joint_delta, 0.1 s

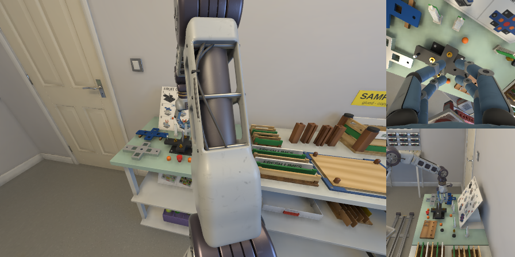R joints 42 26 96 -1 59 84, 726 -374 149, -1 0 -100, -58 -81 1, 17, tips 18 -16 147, 18 16 147, -18 16 147, -18 -16 146. Torso joints 316. Base. Head -52 31. Camera 295 119 511, 52 -68 -51, -79 -61 0

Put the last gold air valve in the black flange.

R564508510500481462499t500500500i500500500m500501499r500500500 B500500500
